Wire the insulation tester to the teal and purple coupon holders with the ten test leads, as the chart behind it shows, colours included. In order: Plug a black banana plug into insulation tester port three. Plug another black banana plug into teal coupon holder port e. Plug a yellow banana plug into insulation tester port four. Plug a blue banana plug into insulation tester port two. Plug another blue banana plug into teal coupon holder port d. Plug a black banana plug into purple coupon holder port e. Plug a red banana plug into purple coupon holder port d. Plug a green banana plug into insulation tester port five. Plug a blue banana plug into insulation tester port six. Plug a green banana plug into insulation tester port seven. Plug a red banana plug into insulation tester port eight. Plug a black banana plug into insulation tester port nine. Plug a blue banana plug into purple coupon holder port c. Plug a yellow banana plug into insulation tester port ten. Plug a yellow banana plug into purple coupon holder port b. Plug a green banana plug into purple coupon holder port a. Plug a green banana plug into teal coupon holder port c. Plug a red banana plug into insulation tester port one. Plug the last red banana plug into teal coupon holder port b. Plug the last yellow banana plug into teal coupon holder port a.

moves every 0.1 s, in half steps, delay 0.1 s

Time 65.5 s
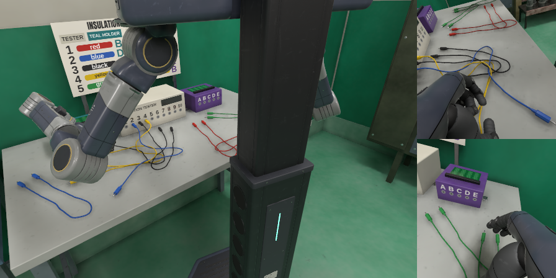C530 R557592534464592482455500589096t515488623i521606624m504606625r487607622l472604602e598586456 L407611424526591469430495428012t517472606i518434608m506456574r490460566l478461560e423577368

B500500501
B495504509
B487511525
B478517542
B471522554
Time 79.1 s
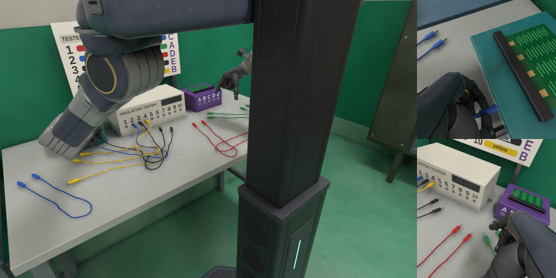C530 R516592513470591473432500574072t515488623i516605624m506544575r490540567l478538561e576586448 L378622471497587549577471557000t517464605i519443608m506455562r490456556l478458551e410569383

Rt500512501i500488501 Lt500502500i500499500
Rt500511498i499487492 Lt500503501i500498500
Rt500511491i500486486 Lt500504500i500497499
Rt501513483i501488483 Lt500507500i500492499m500501503r500501502l500501501
Rt500510485i501490489 Li499492499m500501507r500502506l501503503
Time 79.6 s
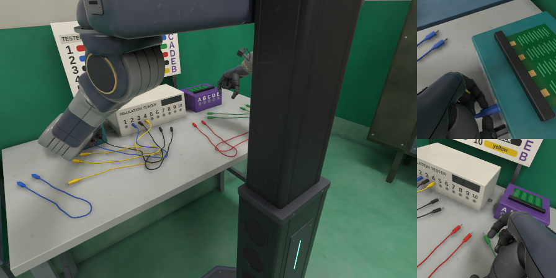C530 R516592513470591473432500574039t516508620i515581615m507544574r490540566l479539560e576586448 L378622470497587549577471557006t517468606i518440608m506455562r490456556l478458551e410569383

Rt500511490i501490496 Lt500504501i499495500m500501509r500501504l501502505
Rt501511496i501490499 Li499499500m500501507r500503504l500501503
Rt501510499i500495500 Lt501501501m500500505r500501504l500500502
Rt501508500i500495500 Li500501500r500501504l500500502
Rt500501499i501495498m500500499r500500499l500500499
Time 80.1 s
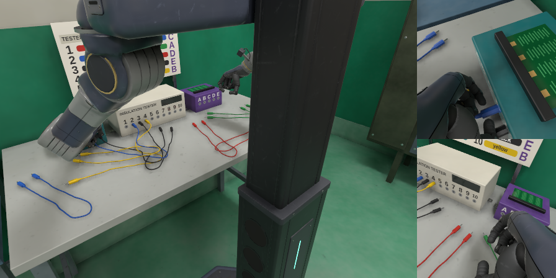C530 R516592513470591473432500574017t517525607i517569608m507544574r490540566l479539560e576586448 L378622470497587549577471557013t517473606i517434608m506457573r490460563l478461556e410569383

Rt500496500i501497500m500499500r501500500 Lm500500501r500500502l501500502
Rt500500499i500499500r501500500 Ll501500502
Rt501503500r500500501
Rr499500500 Ll500500502
Rt500506498i501493497m500500498r499500499l500500499 Lt499501500
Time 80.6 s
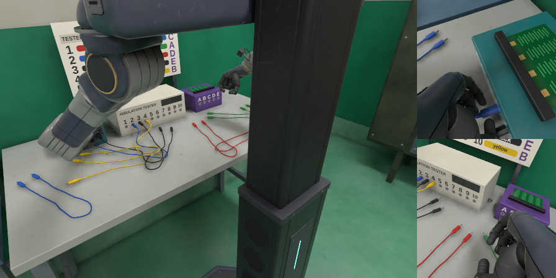C530 R516592513470591473432500574012t517527606i517565607m507543574r491540566l479539559e576586449 L378622470497587549577471557012t518473606i517434608m506457574r490460566l479461559e410569383

Rt500501500i500501500m500501500r499500500l500500501
R492502496500506500500i500502501r500500501l500500501 L500488494
R476508492500518500500r500500501 L500468484
R450518485500536500500 L509450462494504506500t500499500
R424526477500554500500 L527438436488512516500
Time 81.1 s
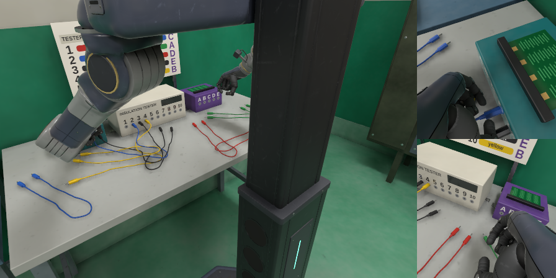C530 R512594513468591475440500580011t518529606i518566608m507544574r490540567l478539560e574587447 L378617468497587548577472557013t517474606i517434608m506457574r490460566l479461560e409569382

R408530474502566500500 L529442418488532520500e483508420
R400532474502572498500 L511456414492556516500t500499500e480506384
R400532474500572498500 L499470416496570510500e490502366
R404532474502568500500 L497476422498570508500e500496366
R410532475502564500500 L497476430498566508500e508486376
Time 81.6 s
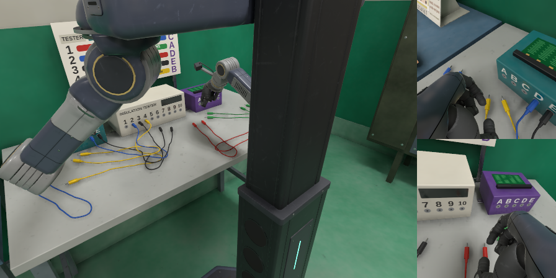C530 R486603507460592499499501600012t518528606i518566608m507544574r490540567l478539560e557596434 L382605447504590543598487518012t517472606i517434608m506457574r490460566l479461560e405571356

R416530479502562500500 L499476436500564506500e512476386
R420528483502560502500e440468603 L499476438500562506500e514464394
R420526483502558502500 L497476438502560506500e514454404
R418526481500558500500 L497476438502560506500
R416526477500558502500 L497478436502560506500
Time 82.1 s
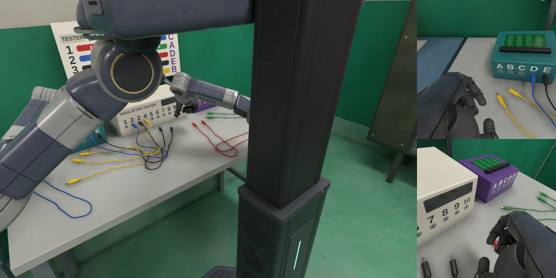C530 R463611503466592522554499584012t518528606i518566608m507544574r490540567l478539560e543590455 L382599429522591535592494460012t517472606i517434608m506457574r490460566l479461560e409564325

R422530477500554502500 L497478438504558504500
R428536481500550500500 L497478442504556504500
R448540485500538500500 L497478450504550504500
R476544490500520502500 L499482460504542502500
R496538496 L504488474502528502500
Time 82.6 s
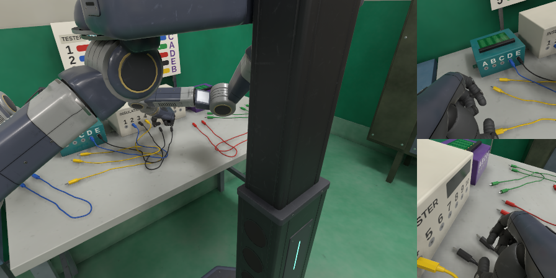C530 R445620499479591535584499554012t518528606i518566608m507544574r490540567l478539560e510578458 L381594414532591525564499423012t517472606i517434608m506457574r490460566l479461560e413552309

R504518500
L504496500500502500500
L502498500
hold
hold
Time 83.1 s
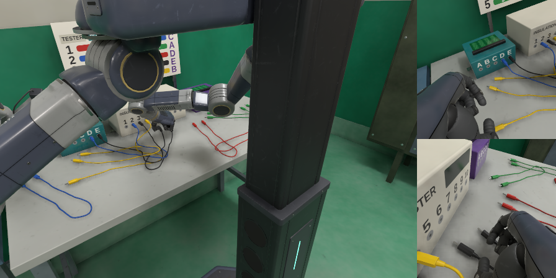C530 R444625499479591535585500552012t518528606i518566608m507544574r490540567l478539560e508577456 L381592411534591522554500416012t517472606i517434608m506457574r490460566l479461560e414552308

hold
hold
hold
R496506514
R488512526498500500500
R486518526
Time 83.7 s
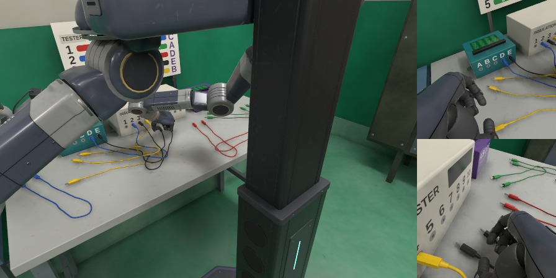C530 R443626501479591535585500552012t518528606i518566608m507544574r490540567l478539560e507577457 L381592411534591522554500416012t517472606i517434608m506457574r490460566l479461560e414552308

R490522520
R496522512
R502520504
R504512500
hold
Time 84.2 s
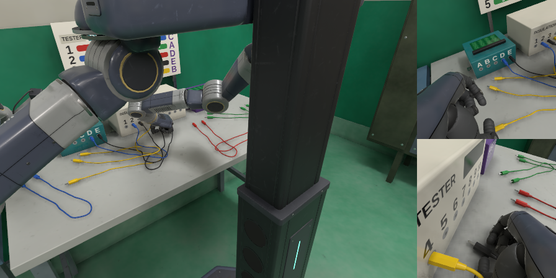C530 R441632505479591535585500552011t518528606i518566608m507544574r490540567l478539560e503574456 L381592411534591522554500416012t517472606i517434608m506457574r490460566l479461560e414552308

hold
hold
Rt500505500i500495500
hold
hold
Ri500495500
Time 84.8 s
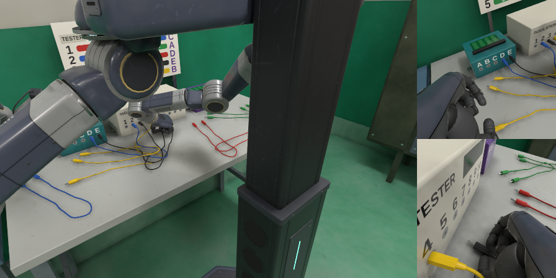C530 R441632505479591535585500552007t518531606i518562607m507544574r490540567l478539560e503574456 L381592411534591522554500416012t517472606i517434608m506457574r490460566l479461560e414552308

hold
Rt499501501i500496501
Rt500502499i501497499r500500499
Rt501511494i503489494m500500497r500500497l501500498
Rt502520488i504481487
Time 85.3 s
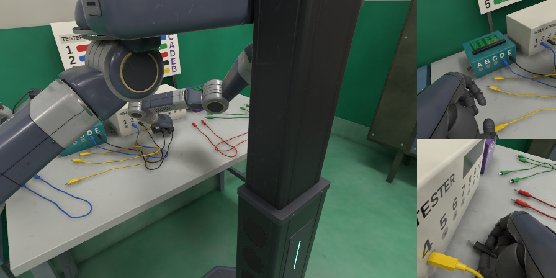C530 R441632505479591535585500552003t518533606i518558608m507544574r490540566l478539560e503574456 L381592411534591522554500416012t517472606i517434608m506457574r490460566l479461560e414552308

R504500498500502500500t502521487i503480486m500500497r500500497l501500497
R504490498t502519490i501482488m500500497r500500497l501500497
R504474500t503520488i503480487m500500497r500500497
R514450510t503517491i503483490m500500497r500500497l501500498
R536430521500498502500t502513493i502487492m500500497r500500497l500500498e543510533
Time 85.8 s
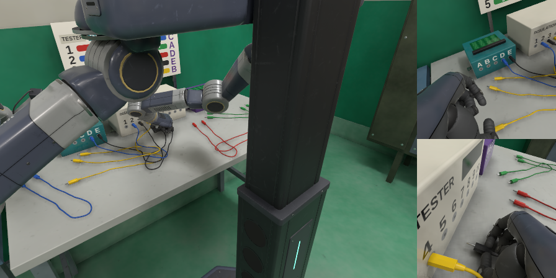C530 R441630505479591535586500552000t517536605i519557607m507544569r490540562l479539556e503574456 L381592411534591522554500416012t517472606i517434608m506457574r490460566l479461560e414552308

R567430539498496504500t502510495i502489494m500500497l500500498
R595448556496496504500t502513493i502487492m500500497r500501497l500500498
R611462568498498504500t502515492i502485491m500500497l500501498
R615472572498498504500t503517490i500484489m500500497r500501498e592524512
R615480572498496504500t504519488i501482487m500501498r500501499e588520507
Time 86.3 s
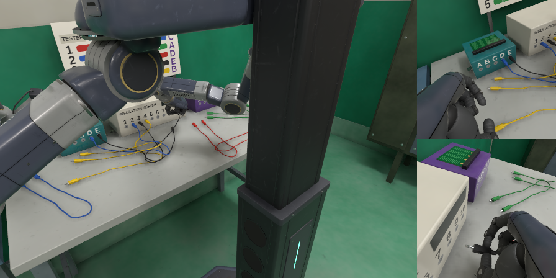C530 R460614517475591532584504554000t516535606i522556608m507544565r490540558l479539553e523580464 L381592411534591522554500416012t517472606i517434608m506457574r490460566l479461560e414552308

R615488570498496504500i503483488r500501499l500501499e582520497
R617494570498496504500t504514492i502486492m500501498r500501498e574518489
R617498572498496504500t503510495i502490495l500501499e566512487
R617502572498496504500i502491495m500500499r499501499l500501499e558508489
R617506572496498504500t502510495r499502500e550504491
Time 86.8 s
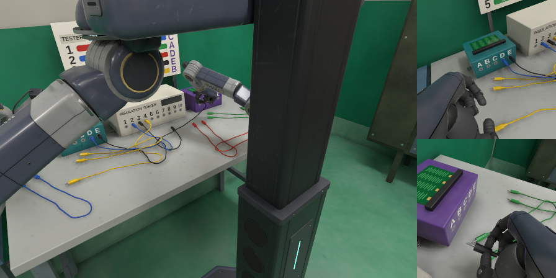C530 R488611535471591529582508557000t517535606i519556608m507545562r490541556l478541551e546586463 L381592411534591522554500416012t517472606i517434608m506457574r490460566l479461560e414552308

R613508572496498504500m500500501e544498497
R607512574498496504500t502511494i502489493e538490505
R579522569t502513493i502487492e524486516
R533536559500500502500t502515491i500485490
R499540548500500502500t503518490i498484489
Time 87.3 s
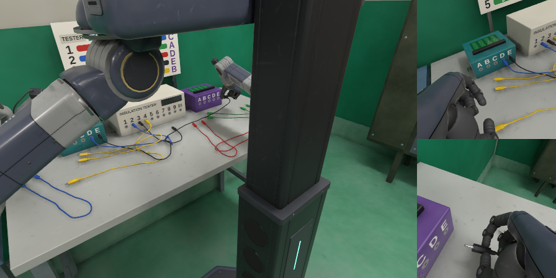C530 R520615557466591525579513559001t517535606i524556608m507545562r490543556l478542551e557584463 L381592411534591522554500416012t517472606i517434608m506457574r490460566l479461560e414552308

R483534536t504519488i502482487
R482524520t504521486i503480485
Ri504481486
R498500500t503519488i504482487
R502498498t503515492i503485491m500500499r500500499
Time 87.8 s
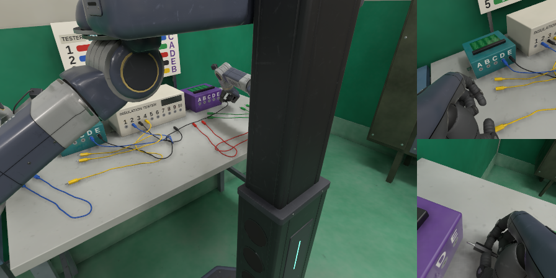C530 R517623565465591525579514559000t518536605i519556608m507545562r490543556l478542551e554581468 L381592411534591522554500416012t517472606i517434608m506457574r490460566l479461560e414552308

Rt502511495i502489494r500501498l500501499
Rt502509496i502491495r500500499
hold
R496500500t501510495m500500501l501500501
R488502502
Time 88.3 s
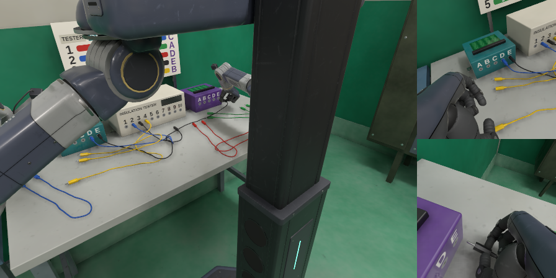C530 R518623565465591525579514559001t518535606i519557608m507545561r490544555l478543550e554581468 L381592411534591522554500416012t517472606i517434608m506457574r490460566l479461560e414552308

R484502506
R486500508
R490498508
R494496508
R496494508
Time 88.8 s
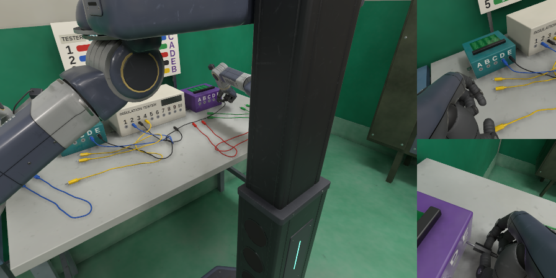C530 R514623567466591525579514559001t518535606i519557608m507545562r490543555l478543550e551579471 L381592411534591522554500416012t517472606i517434608m506457574r490460566l479461560e414552308

R496492510
R496492508t502511494i502489493r500500501
R496494506t502513493i502487492
Rt503515492i501485490l500499500
Rt503517491i499482487
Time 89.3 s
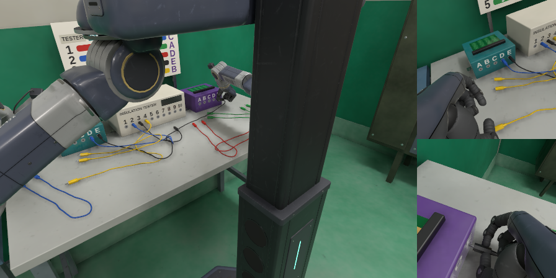C530 R514622569466591525580514559001t518535606i523557609m507545562r490543556l478543550e550578473 L382592411534591522554500416012t517472606i517434608m506457574r490460566l479461560e414552308

Rt504519489i503481486
R502498500502500500500t505521487i505480485
R502498500
R500496502
R496496508
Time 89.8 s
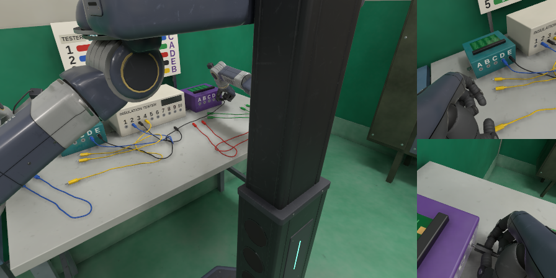C530 R513622569466590525579514559000t517536605i518557608m507545562r490543556l478542550e550578473 L381592411534591522554500416012t517472606i517434608m506457574r490460566l479461560e414552308

R492496512
R488494514500504500500
R486494514
R486494516502502502500
R486494516
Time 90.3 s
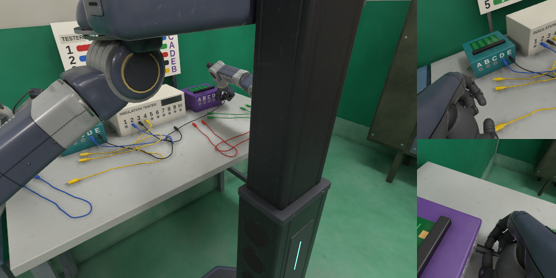C530 R512622571467591525581514557000t515536605i518557608m507545562r490543556l478542550e548576475 L382592410534591522554500416012t517472606i517434608m506457574r490460566l479461560e414552309

R488494514
R488494514
hold
R492496510502496500500
R496496504502494500500
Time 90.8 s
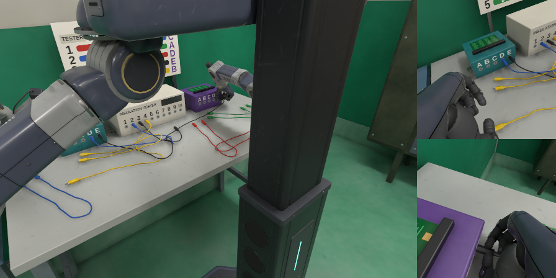C530 R512622571466591526582514556000t514536605i518557608m507545562r490543556l478542550e547575476 L382592410534591522554500416012t517472606i517434608m506457574r490460566l479461560e414552309

R502496500502492500500
R504498498500492500500
R504498496500494500500
hold
Rt504521487
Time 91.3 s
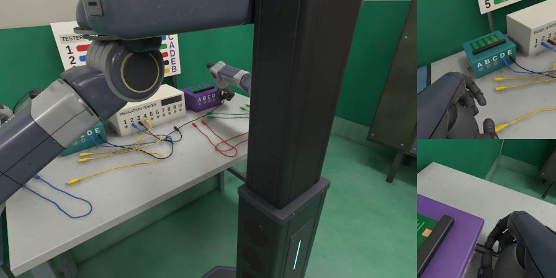C530 R512622571465590525579514560000t516536605i519557608m507545562r490543556l478542550e549577474 L381592411534591522554500416012t517472606i517434608m506457574r490460566l479461560e414552308

Rt503519488i504482487
Rt502515491i503485490r500500499
Rt501508496i501492496
Rt501500500i500499500r500500501
Rt500499500i499501500r500500501
Rt500497501i500502500
Rt500496500i500503499
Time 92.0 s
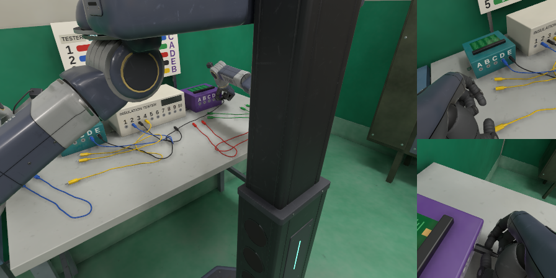C530 R512622571465590525578513561003t516534606i518558609m507545562r490543556l478542550e549577474 L381592411534591522554500416012t517472606i517434608m506457574r490460566l479461560e414552308

Rt500493501i499508499m500499503r500499502l500499501
Rt501493501m500499506r500498503l500499503
Rt501498500i499505500r500499503l501498506
Ri500501500m500500506r500497504l501499504
Rm500500506r500499506
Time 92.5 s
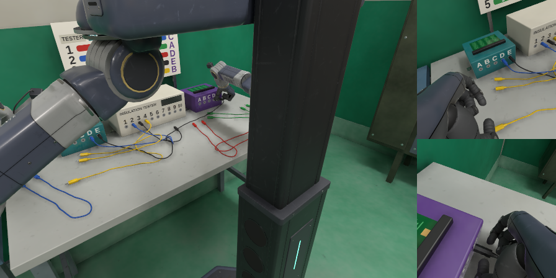C530 R512622571465590525578514561013t517527607i517566608m507544568r490541560l478540555e549577474 L381592411534591522554500416012t517472606i517434608m506457574r490460566l479461560e414552308

R504490498m500499505l500500502
R510472494
R518456478502500498500r500500502e522506492
R527446450504502494500l501500502e534522471
R513454424506504492500e521534458
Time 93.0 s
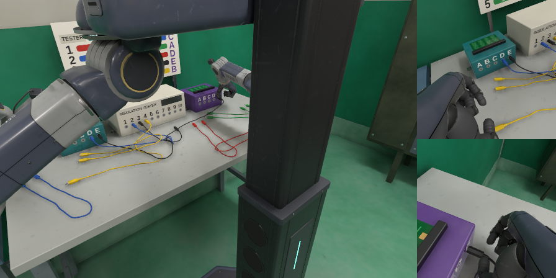C530 R515615567467591526579512561011t517528606i517566608m507543574r490540566l478539557e552578472 L381592411534591522554500416012t517472606i517434608m506457574r490460566l479461560e414552308

R476478404506508494500e499536452
R446496397504510496500l500500501e483532456
R432502395502510496500e473526464
R428504395502512496500e468520473
R428504395502512496500e466514481
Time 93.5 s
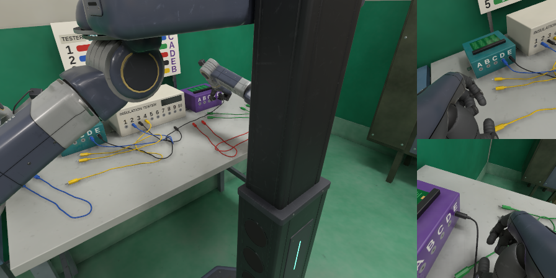C530 R505611541474591532584505555011t517528606i517566608m507543574r490540566l479539559e552587460 L381592411534591522554500416012t517472606i517434608m506457574r490460566l479461560e414552308

R430508395500512496500e464510485
R432516397500512496500e460506487
R434530403502510496500e460506487
R443544413502508496500e462504485
R459550437500506498500e472504486
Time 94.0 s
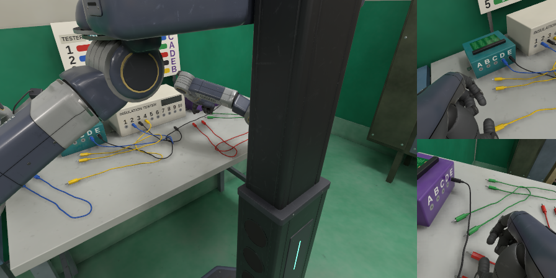C530 R486616514481591537589501545011t517528606i517566608m507543574r490540566l479539559e542590455 L381592411534591522554500416012t517472606i517434608m506457574r490460566l479461560e414552308

R481550468
R496536490
R502516498
R504502500500500500500
hold
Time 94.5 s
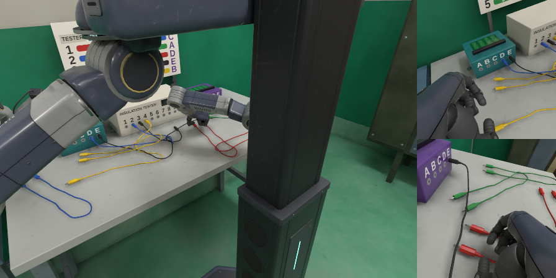C530 R482625508482591537590500544011t517528606i517566608m507543574r490540566l479539559e539591452 L381592411534591522554500416012t517472606i517434608m506457574r490460566l479461560e414552308

hold
R496504514
R490512526
R488520528
R490522524
R496522512
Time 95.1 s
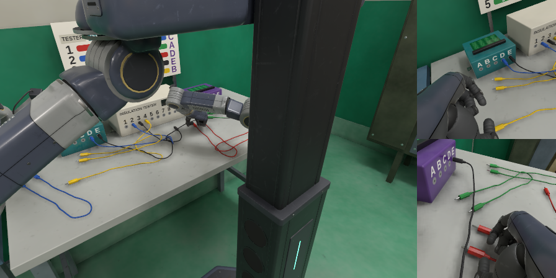C530 R480628512483591537590500543011t517528606i517566608m507543574r490540566l479539559e537590455 L381592411534591522554500416012t517472606i517434608m506457574r490460566l479461560e414552308

R502520502
R504512498
hold
R502502500498500500500
hold
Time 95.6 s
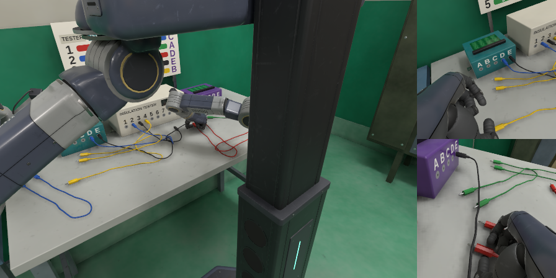C530 R479632514482591537590500543011t518528606i518566608m507543574r490540566l479539559e536589455 L381592411534591522554500416012t517472606i517434608m506457574r490460566l479461560e414552308

hold
Rt499504500i500496500
Rt500504500
Ri501495500
Rt500503500i501495500
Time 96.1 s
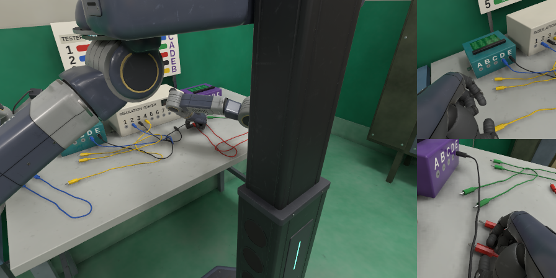C530 R479632514482591536590500544007t518531606i518563607m507543574r490540566l479539559e536589455 L381592411534591522554500416012t517472606i517434608m506457574r490460566l479461560e414552308

R504500500
Ri500496501
Rt500499500i499500500
Rt500506497i501493496m500500499r500500498l500500499
Rt502515492i503486491m500500497r500500497l500500497
Rt502521488i504481487l501500497
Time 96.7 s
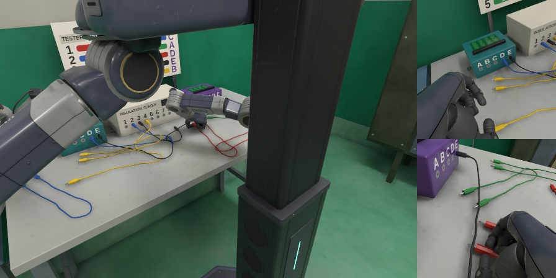C530 R479632514482592536590500543002t518533606i518558607m507543573r490540566l478539559e536589455 L381592411534591522554500416012t517472606i517434608m506457574r490460566l479461560e414552308

R502498500t502515492i503486492m500500497r500500497
R502484500t501513494i502488494m500500497r500500497l501501498
R504466502t501509496i502491496m500500497l501501498
R512444510502500498500m500500497r500500497l500500498
R524428524504498494500m500500497l500500498e508488524
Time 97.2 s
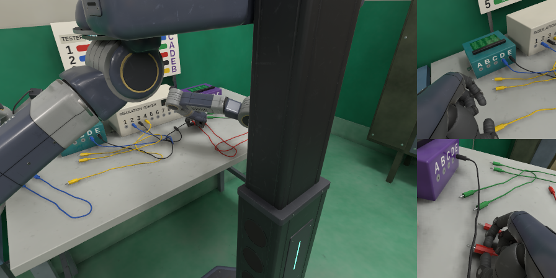C530 R479628514482591536590500543000t517535606i522557607m507543569r490540561l479540555e536589455 L381592411534591522554500416012t517472606i517434608m506457574r490460566l479461560e414552308

R547430547506494488500i499491495m500500497r500501497l500500498
R569442571510490482500t502509495m500500497l500501498
R581462583512488478500r500501498l500501498
R583480587514488476500t502510494i502490495m500501498r500501498e546494513
R583492589516488478500t502513493i502488494l500501499e548494509
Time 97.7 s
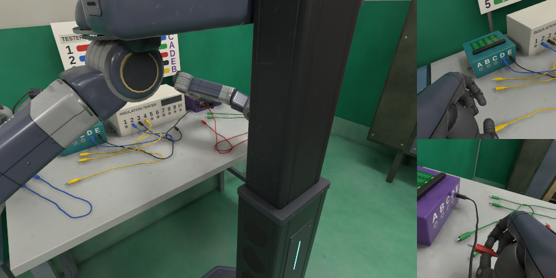C530 R493612529492591542586485549000t518535606i519557607m507543564r490541558l479541552e543587460 L381592411534591522554500416012t517472606i517434608m506457574r490460566l479461560e414552308

R583502589516488478500t502515491i503486492m500501499r499501499e544496503
R571514585516488480500t502517490i502484490r499502499e534494505
R553524581514490484500t503519488i500483488
R523532566510494490500t504521486i503481486
R497536548
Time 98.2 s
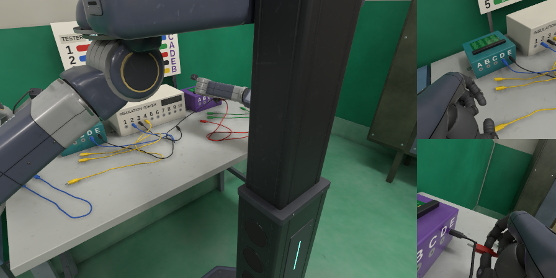C530 R514614553504585553575462555000t517535606i519556607m507545563r490543556l478542551e553585463 L381592411534591522554500416012t517472606i517434608m506457574r490460566l479461560e414552308

R483534534i504482487
R482526524
R490514512t502520488i504481487
Rt501516491i503484490m500501499r500501499l500500499
R504500500500500500500t501512494i502488493m500501498l500501499
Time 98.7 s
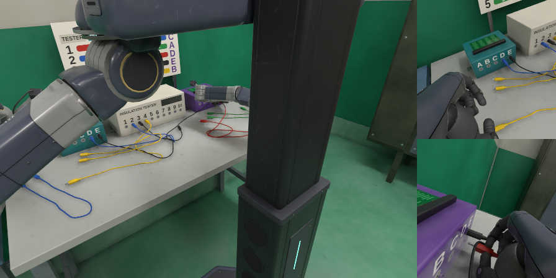C530 R511622562506584555573459554000t518535605i519556607m507545563r490543556l478542551e547581468 L381592411534591522554500416012t517472606i517434608m506457574r490460566l479461560e414552308

R504500500t501510495i502489495m500501499
hold
Rt502512494i500488494m500500501l500499501
Rt502515492i500486492
Rt502512494i501489494
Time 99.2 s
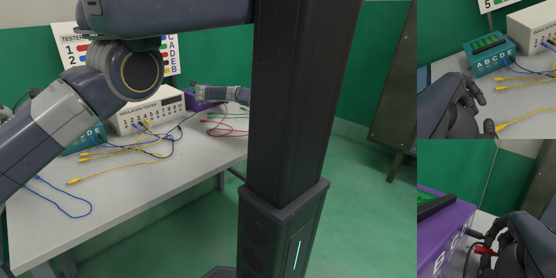C530 R511622563506584555573459554001t517534606i520556608m507546562r490544555l478543550e547581468 L381592411534591522554500416012t517472606i517434608m506457574r490460566l479461560e414552308

Rl501500500
hold
Rr500499500
R502500502
R498498506
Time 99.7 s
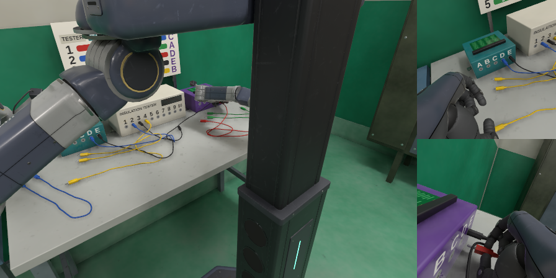C530 R511622563506584555573459554001t517534607i519556608m507546562r490543555l478542551e547581468 L381592411534591522554500416012t517472606i517434608m506457574r490460566l479461560e414552308

R496496510
R494498510
R494500508
R494498506
R494496506
